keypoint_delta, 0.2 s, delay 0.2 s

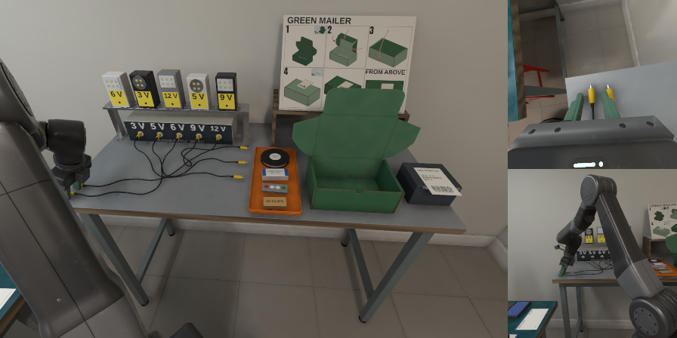R -553 520 539, -42 91 6, 14 0 99, 33. Base. Head -47 39. Camera 536, 0 63 78, 100 0 0

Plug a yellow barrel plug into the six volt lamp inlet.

R501500500504500533494499466 B500500500
